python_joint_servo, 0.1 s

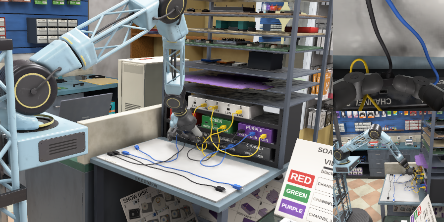R joints 14 56 27 99 -127 14 23, 892 116 51, 57 15 -81, -14 99 9, 13, tips 0 -20 158, 30 94 177, 0 16 160, -30 94 176. Torso joints 629. Base. Camera -443 -998 579, 71 67 -23, 69 -72 3
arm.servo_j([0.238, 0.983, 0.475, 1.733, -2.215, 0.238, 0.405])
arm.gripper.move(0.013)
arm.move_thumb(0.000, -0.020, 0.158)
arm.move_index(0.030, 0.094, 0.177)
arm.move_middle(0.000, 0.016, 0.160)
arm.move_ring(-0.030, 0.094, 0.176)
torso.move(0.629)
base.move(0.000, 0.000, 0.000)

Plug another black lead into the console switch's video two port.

arm.servo_j([0.239, 0.984, 0.476, 1.734, -2.216, 0.239, 0.405])
arm.gripper.move(0.000)
arm.move_thumb(0.000, -0.015, 0.156)
arm.move_middle(0.000, 0.008, 0.156)
